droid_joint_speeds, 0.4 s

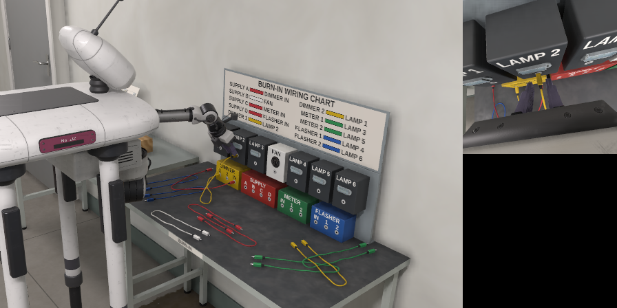R joints -73 103 89 95 -88 -58 -28, 853 221 184, 58 1 -82, 2 -100 0, 25. Torso joints 591. Camera -460 -1277 922, 62 70 -35, 76 -65 4

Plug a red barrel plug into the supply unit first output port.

[-0.54, 0.05, -0.11, 0.57, -0.03, 0.04, -0.06, 0.78, -0.001]
